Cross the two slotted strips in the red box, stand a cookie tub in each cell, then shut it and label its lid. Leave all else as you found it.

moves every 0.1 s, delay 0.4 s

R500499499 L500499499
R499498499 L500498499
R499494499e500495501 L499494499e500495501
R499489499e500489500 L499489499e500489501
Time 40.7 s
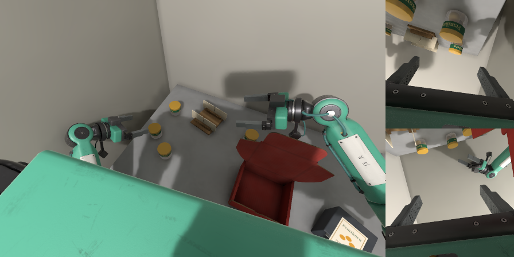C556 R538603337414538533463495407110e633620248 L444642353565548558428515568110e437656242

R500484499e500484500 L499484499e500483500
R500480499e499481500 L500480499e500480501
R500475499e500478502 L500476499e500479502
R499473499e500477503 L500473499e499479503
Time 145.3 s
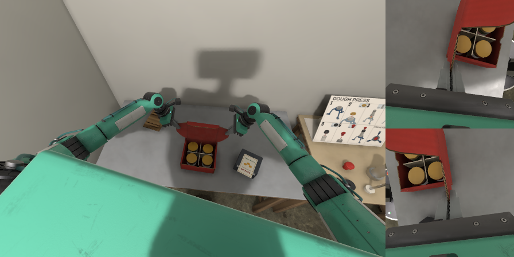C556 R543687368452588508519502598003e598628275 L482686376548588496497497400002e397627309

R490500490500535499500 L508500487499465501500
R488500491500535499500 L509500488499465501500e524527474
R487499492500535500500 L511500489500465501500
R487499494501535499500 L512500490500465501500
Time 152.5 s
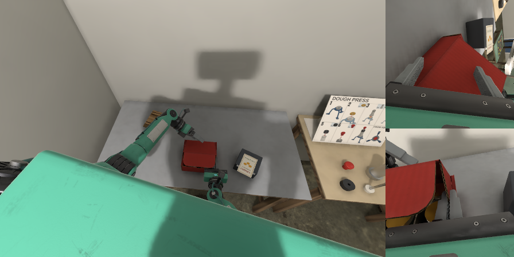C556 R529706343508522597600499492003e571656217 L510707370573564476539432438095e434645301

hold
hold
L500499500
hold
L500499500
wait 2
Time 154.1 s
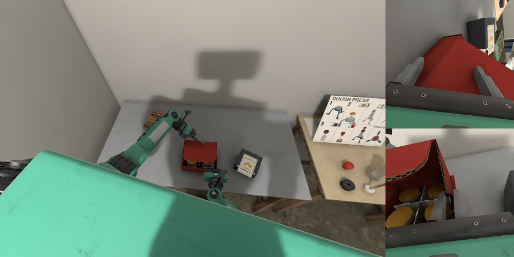C556 R529707343508523597600500492015e571656217 L511708369573564476539432438095e436645301

R498494477
R495489458499500500500 L500499498
R488484451496499500500 L498499496502500500500
R480480455492498500500 L497499494
R472475465486497501500e486495463 L496500493502499500500
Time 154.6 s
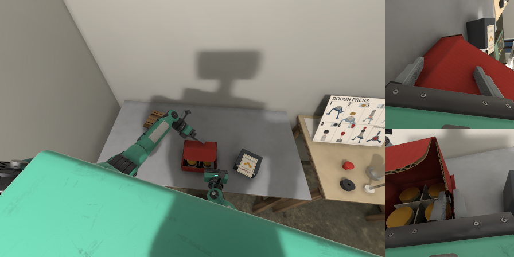C556 R529706341508523597600500492015e571656216 L511708369573564476540432438095e436645301

R468470477482496501500e487497479 L496500494502499499500
R469466493480494500500e493501505
R471466506479493500500e496506529
R477469521479494500500e494509548
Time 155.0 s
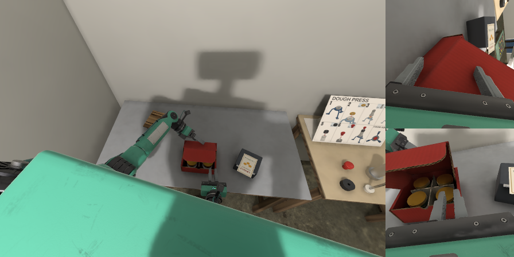C556 R523700323506532595600500494015e571654199 L510707368573564477540433437095e434645300

R483473530481494499500
R490489527486495499500
R496508518492497500500 L499499498
R498521508499499500500
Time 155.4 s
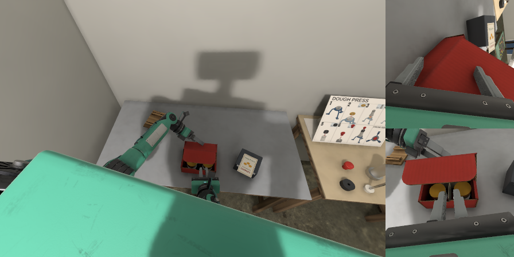C556 R511686321498557582600500502015e568655198 L509708368574564479539433437095e433646298

R498524503504500500500
R497525502507500501500
R497524505508500501500
R498523509509500501500
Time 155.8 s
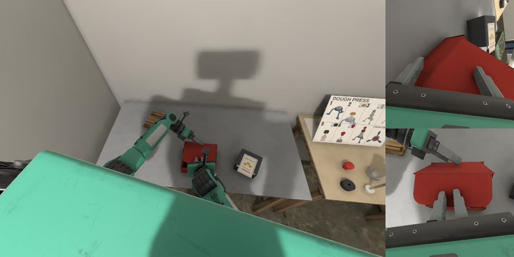C556 R507684331494571571600500508015e564657216 L509708367574564479539433437095e433647297

R499522511509500501500
R500520505506500501500e497500501 L500500498503502500500
R500518499 L499500496506505499500
R500516496501500500500 L498501494507507498500
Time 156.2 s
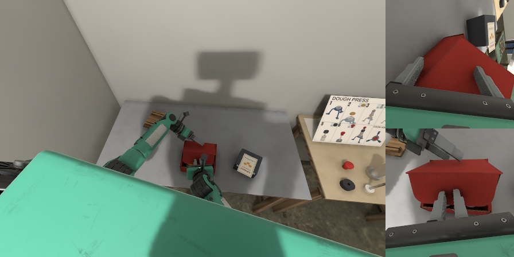C556 R505694334494563577600500508015e563657215 L509708367574564479539433437095e433647297

R500513496 L498501494506506498500
R501508498 L499500496504504499500
R501503499 L500500497
hold
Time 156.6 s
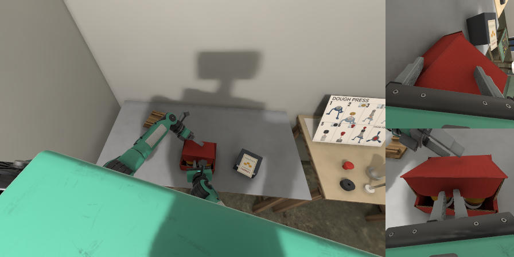C556 R505702335494557582600500507015e561657214 L509708367574565479536437431095e432647297

hold
R497504500500503500500 L499500497502502499500
R494509500500505500500 L499501496504504498500
R493507498499504500500 L498501495506506498500
R497503495 L497501495507507498500
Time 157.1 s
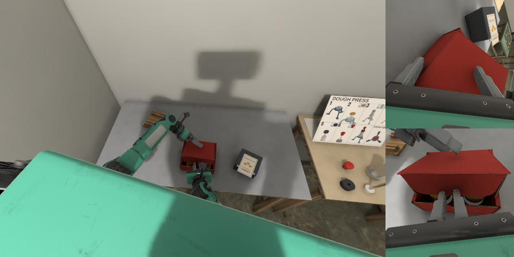C556 R505705334494557582600500507015e560657213 L509708366574565479532440426095e431647296

R499500490 L498501496505505499500
R499498485 L499501496503504499500
R498497476 L499502495505504499500
R496497469e504498477 L498503495507506498500
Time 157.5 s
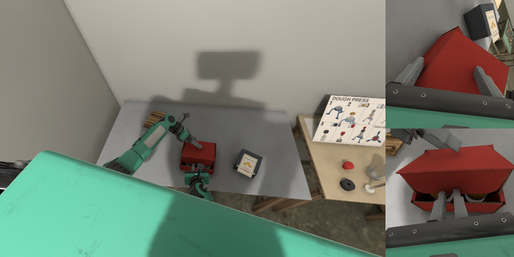C556 R503708334498557582600500503015e555656212 L508709365574564479527444421095e431647296

R496497474e504498482 L498503495509507498500
R498498485500500500500e502498490 L497503495509508498500
R500499494 L498503497506505499500
hold
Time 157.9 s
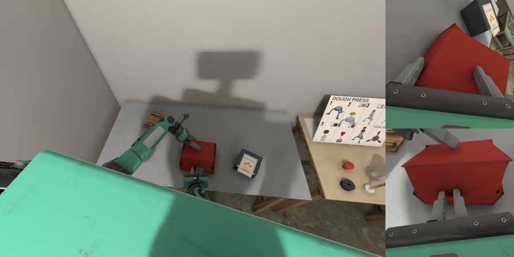C556 R502708328498558582600500502015e554656207 L507709364574564479520449416095e429647295

hold
hold
R503485509493500500500 L502498500498498501500
R505472517486500500500 L503497501494495502500
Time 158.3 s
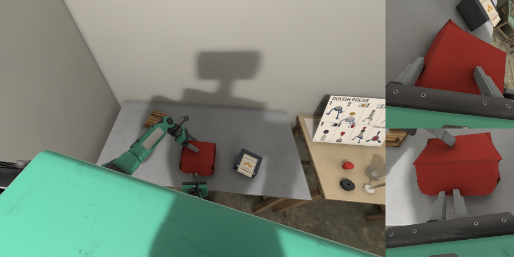C556 R501707321498558581600500502015e555655202 L506710363574564479510458410095e429647295

R504470517489500500500 L504496503491492503500
R502479510 L504496503490491503500
R502486507 L504496502490491503500
R502490505 L504496501491492503500
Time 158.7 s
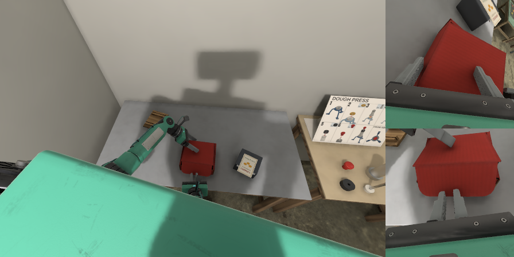C556 R502706322499561579600500502015e556655203 L506710363574564479511457410095e429647295

R502495503 L503497501495495502500
hold
hold
hold
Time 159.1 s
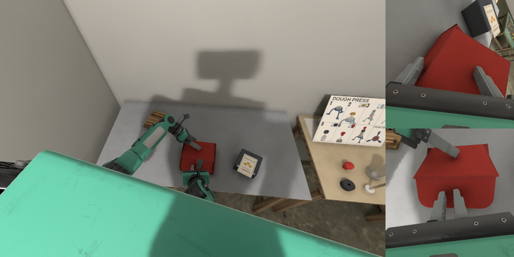C556 R503696328499568573600500502015e555656209 L507709364574564479524446419095e430647295

R499508499501499500500e504501503
R499517500503499500500e504501503
R500519503504500500500
R500516505505500501500
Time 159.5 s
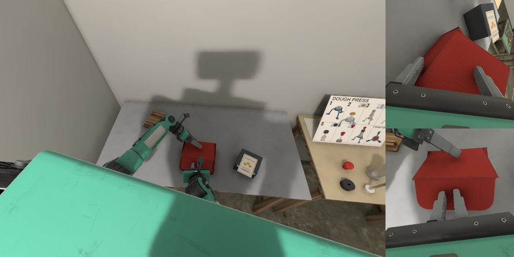C556 R503695329499568573600500502015e555656210 L508709365574564479528443423095e431647296

R500513507506500501500
R501512508506500500500
R502510509506500500500
R502507510505500500500
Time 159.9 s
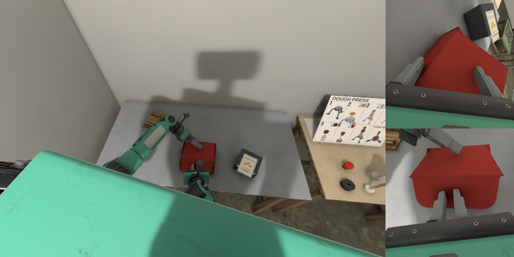C556 R503700330498566575600500503015e556656211 L508708365574564479528443423095e431647296

R502503508
hold
hold
hold
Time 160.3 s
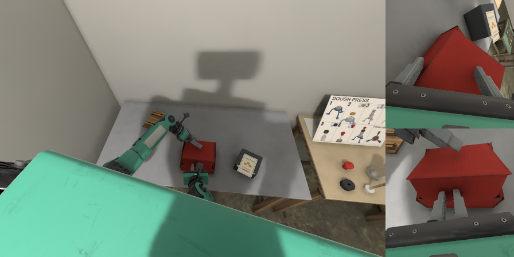C556 R503706333498559580600500503015e555656211 L508708366574564480528443423096e431647296

hold
hold
R502496503
R501493503
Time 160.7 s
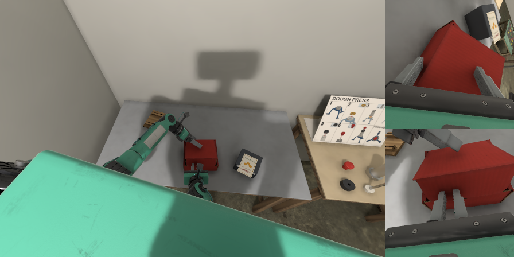C556 R503707334498558582600500502015e554656212 L508708366574565481528444422096e431647296

R501492503
R501492504
R502495506
R502497508
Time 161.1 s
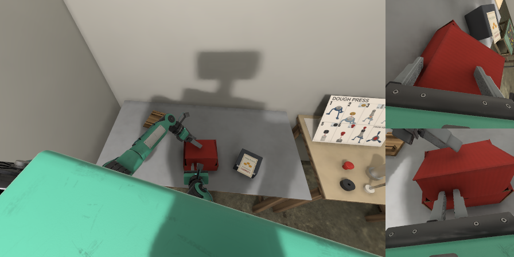C556 R503706334498558582600500502015e554656211 L508708366574565481528444422096e431647296

R502499508
hold
hold
hold
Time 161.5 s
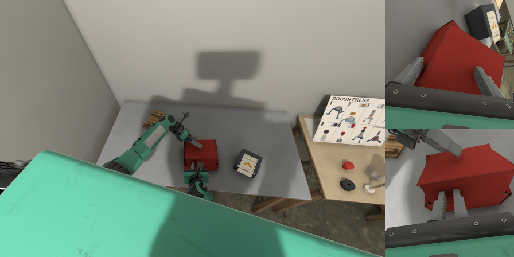C556 R503704334498558582600500503015e554656212 L508708366574565480528444422096e431647296

hold
R502499498 L502499493496500500500
R503497492 L502499493495499500500
R503494493 L503498495494498501500
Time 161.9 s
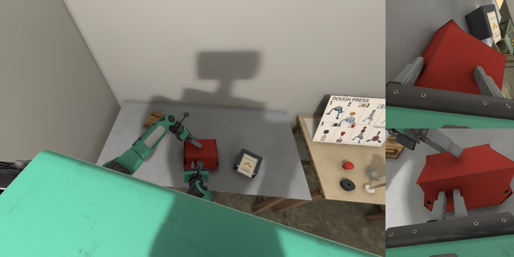C556 R503704335498558582600500503015e554656212 L508708367574565481529445422097e431647296

R502490496 L503498498494496502500
R500488500 L503498500495496501500
R500488502 L502498500496497501500
R500492501
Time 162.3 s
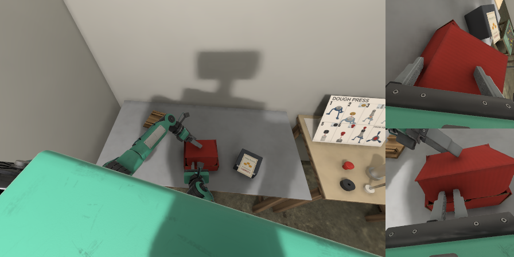C556 R503703333498558582600500502015e555656210 L508708366574564480529443423095e431647295

R500496500 L501499499498499500500
hold
hold
hold
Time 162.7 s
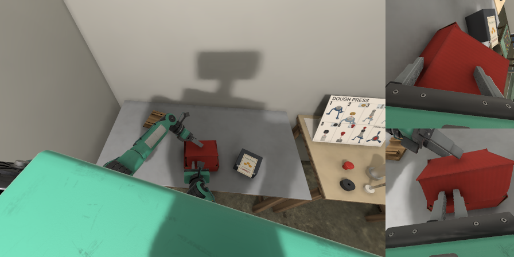C556 R503699333498558582600500503015e555656210 L509708366574565480534439429095e432647296

hold
hold
hold
hold
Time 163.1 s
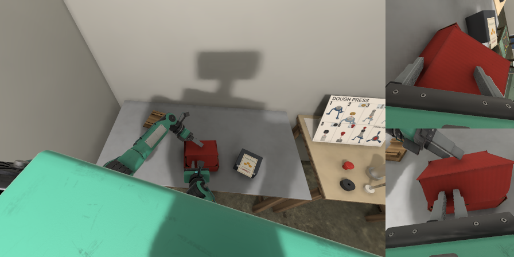C556 R503698333498558582600500502015e555656210 L509708366574564479535438430095e432647296

hold
hold
hold
R501503502e504500506
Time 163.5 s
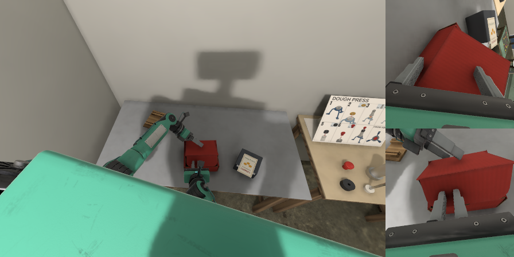C556 R503698333498558582600500502015e555656210 L509708366574564479535438430095e432647296

R501506505 L500499498500501500500
R501508507
R501507507 L500500498502502500500
R501507503 L499500496505504499500
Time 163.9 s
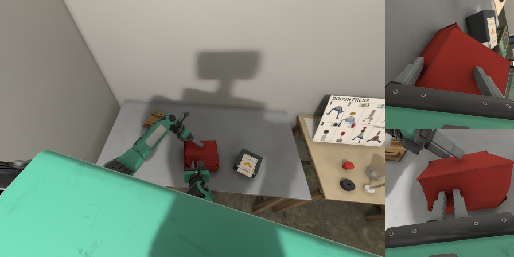C556 R503698333498558582600500502015e555656210 L509708366574564479535438430095e432647296

R501508499 L498501495507506498500
R501510496 L497503494509508497500
R501510496 L497503494510509497500
R501512495 L496504494511510497500
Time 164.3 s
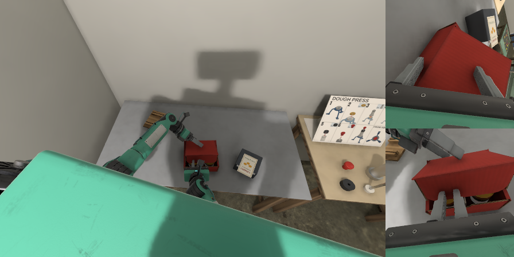C556 R503702336498557582600500502015e555656213 L509708366574564479533439428095e432647297

R500512496 L497504494511509498500
R500508497 L498503495507506499500
hold
R501499500
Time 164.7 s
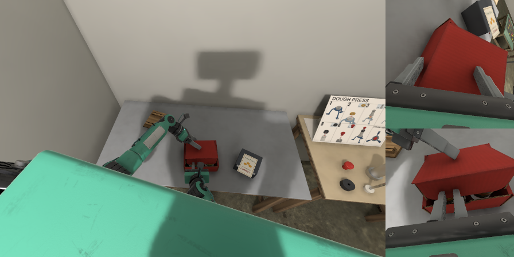C556 R504706335498558582600500502015e555656212 L507709365574564479521448417095e430647296

hold
R501499499
R501498493 L500501498501501500500
R502497484 L500501497502502500500
R507497469501498496500 L499502496506505499500
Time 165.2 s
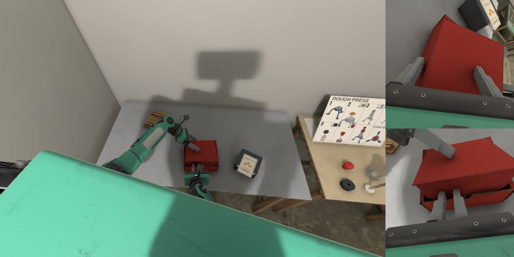C556 R503709334498558582600500502015e554656212 L506710364574564479515454412095e429647295

R514497459501497490500 L497504495510508498500
R526501468500495481500e522498479 L495505495514511497500
R537503485500494474511e526500496 L495505495515512496500
R544504495499493469500 L495506497515513496500
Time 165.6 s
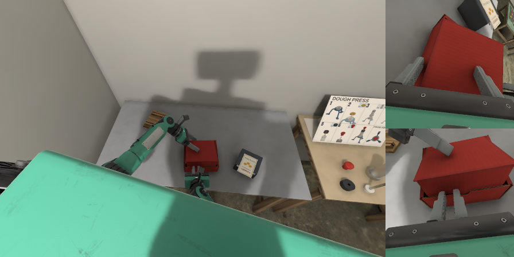C556 R504709329498558582600499503015e555656208 L506710363574564478512456411095e429647294

R545502497499493469500 L495507498514512497500
R546500495499493468500 L495505498512510497500
R545498494498494468500 L496503497510508497500
R546495494498495468500 L498502497507505498500
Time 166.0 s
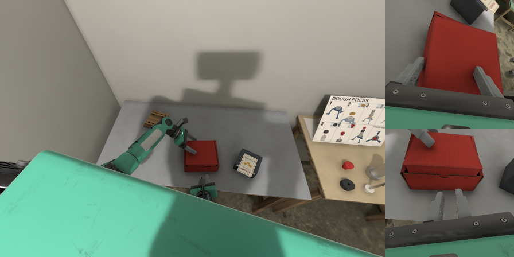C556 R516709319509556582595470511026e563655200 L504712362574564479496473404095e427647294

R546492495498496469500e525496502 L499500499
R546490496498496469500 L501483502502499501500
R547489497498497469500 L504463504503496501496
R544493501499498472500 L510453500506488502500
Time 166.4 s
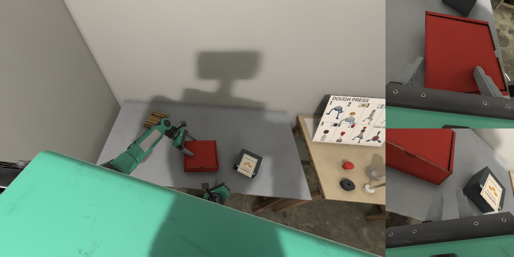C556 R535709317526550582569431520026e573654200 L502713362574564479482488402095e426647294

R539499505499499477500 L515456493509481503496
R524502505500500487500 L512472493508486502500
R509501502 L505488497504494500496
R500500501500500500500
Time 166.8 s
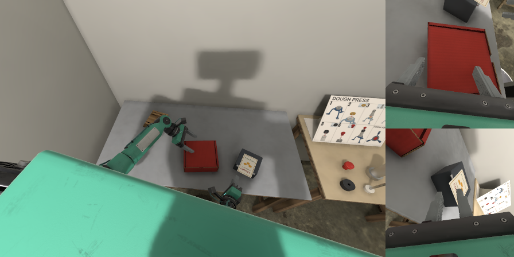C556 R555706315542538583531408526026e584652199 L503703362574565484486491401091e422647292

L500500501500500499496
hold
L500499498500500500496
L500499498
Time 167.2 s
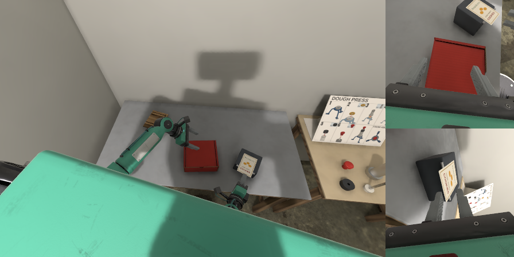C556 R563707318547530583515405526026e587652203 L507694361574567501502500400083e417650283

L500499499500500500496
hold
L500499499500500500496
L500499499
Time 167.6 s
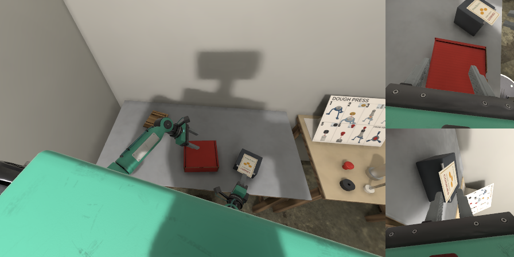C556 R563707317547531583515405527026e588652202 L507694361574567501502500400075e417650282

L500499499500500500496
hold
L500499499500500500496
hold
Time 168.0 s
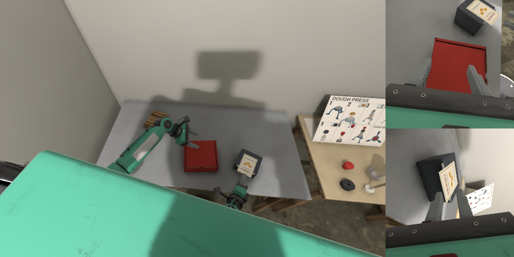C556 R563707317547531583515405527026e588652202 L507694361574567501502499400067e417650282

L500499499500500500496
hold
L500499499500500500496
hold
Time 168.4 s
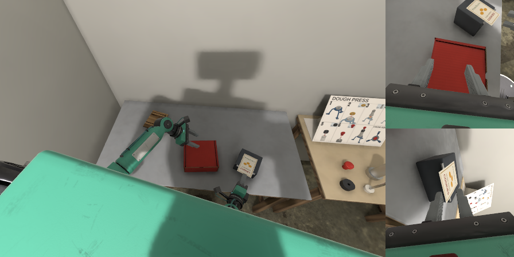C556 R563707317547531583515405527026e587652202 L507694361574567501502499400059e417650282

L500499499500500500496
hold
L500499499501500500496
hold
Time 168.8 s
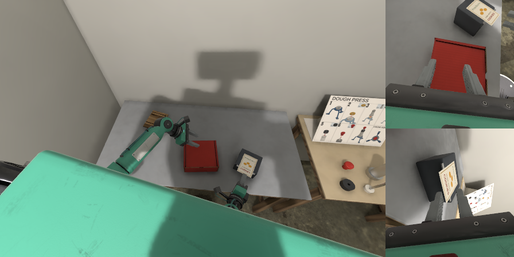C556 R563707317547531583515405527026e588652202 L507694361574567501502499400051e417650282

L499500499500500500496
hold
L500499499500500500496
hold
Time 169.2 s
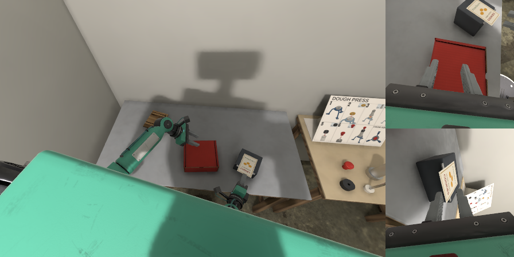C556 R563707317547531583515405527026e587652202 L507694361574567501502500400043e417650282

L500499499500500500496
hold
L500499499500500500496
hold
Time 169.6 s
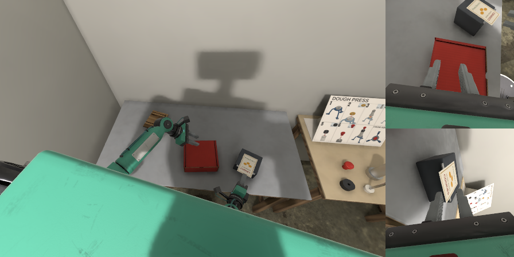C556 R563707317547531583515405527026e588652202 L507694361574567501502499400035e417650282

L500499499500500500496
hold
L500499499500500500496
hold
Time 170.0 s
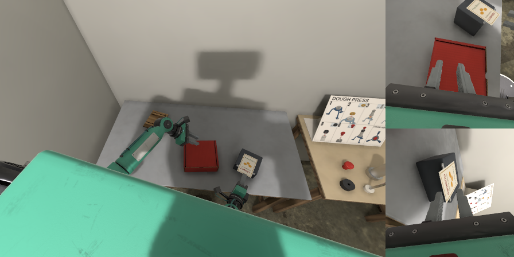C556 R563707317547531583515405527026e588652202 L507694361574567501502499400027e417650282

L500499499500500500496
hold
R501500500500500500496
R505506508
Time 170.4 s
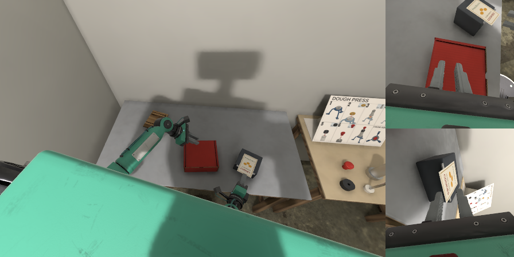C556 R563707317547531583515405527026e588652202 L507694361574567501502499400019e417650282

R509513519500501500500
R511514522
R510509518499501500500 L500499500500500500497
R506504510 L500499499
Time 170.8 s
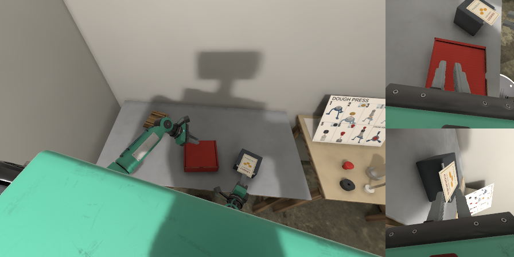C556 R563707318547531583515405527022e588652202 L507694361574567501502499400015e417650283

R502501504
hold
R500500499
R501500499500500500496
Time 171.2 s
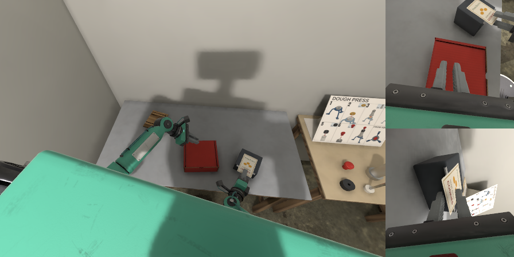C556 R567712326548531582516405527022e586653209 L507694361574567500502499400012e417649282

hold
R500499499500500500496
hold
R500499499500500500496
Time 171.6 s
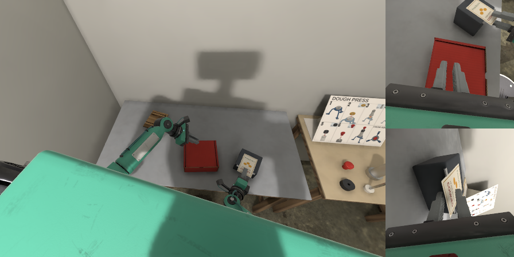C556 R568712327548532582516405527022e586653211 L507694361574567501502499400012e417650282

hold
R500499499500500500497
hold
R500499499500500500497
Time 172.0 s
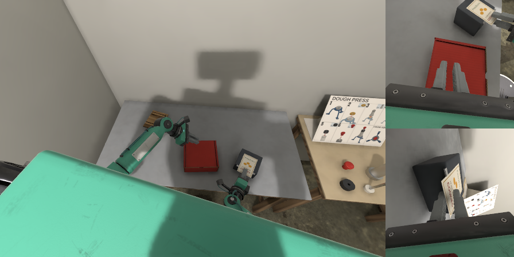C556 R568712327548532582516405527010e586653210 L507694361574567501502499400012e417649282

hold
hold
R499505498499500501500
hold
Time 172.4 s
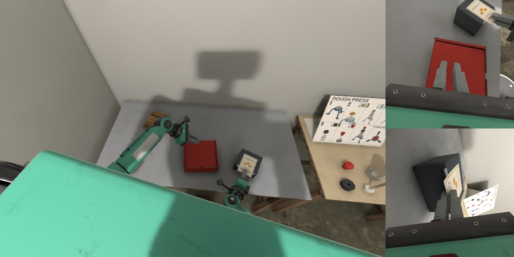C556 R568712327548531582515405527003e586653210 L507694361574567501502499400012e417650282

hold
R499487498
R499469498e511497491
R497456499
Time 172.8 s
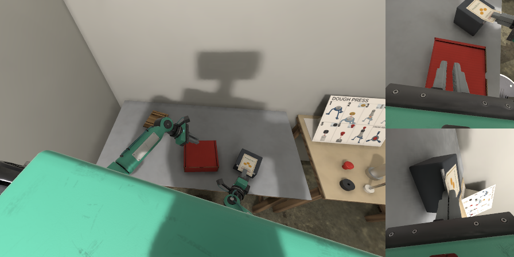C556 R568711327548529583515404525000e586653211 L507694361574567501502499400012e418650283

R492457500500498500500
R474470505500493500500
R455485510500487500500
R444495512500485500500
